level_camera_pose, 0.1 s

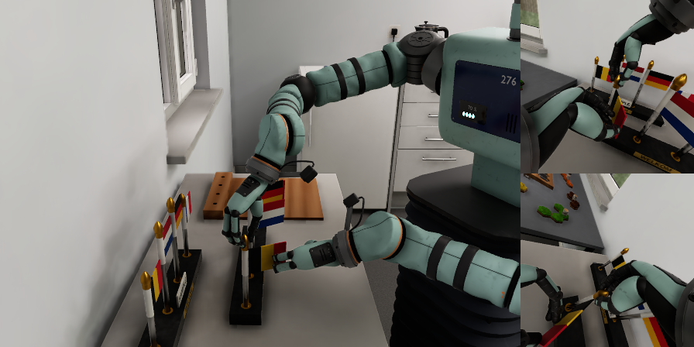R -33 424 710, 0 100 1, -79 1 -61, 8, tips 13 28 104, 20 49 104, 6 49 105. L 38 472 721, -50 53 68, 80 0 60, 14, tips 12 -26 105, 18 -52 105, 4 -52 105. Base. Camera 589, 0 38 92, 100 1 0
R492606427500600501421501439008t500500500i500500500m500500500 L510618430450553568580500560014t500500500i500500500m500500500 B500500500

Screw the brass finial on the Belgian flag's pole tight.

R492607427500600501401500483000t503525489i498489496m499487494 L510618430450553568580500560013t500499500
